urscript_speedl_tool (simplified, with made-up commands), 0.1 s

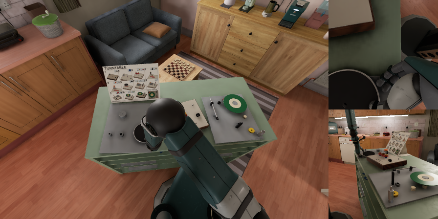R -107 862 294, -60 62 50, 51 78 -36, 29, tips 15 24 124, 24 69 125, 6 68 125. Base. Head 32 58. Camera 904, 0 85 53, 100 0 0

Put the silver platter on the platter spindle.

speedl(in_tool([0.001, -0.008, 0.013, 0.00, 0.00, 0.00]), a=5)
rq_move(175)
set_thumb([0.000, 0.000, 0.000])
set_index([0.000, 0.000, 0.000])
set_middle([0.000, 0.014, 0.001])
set_base([0.000, 0.000, 0.00])
set_head([0.00, 0.00])
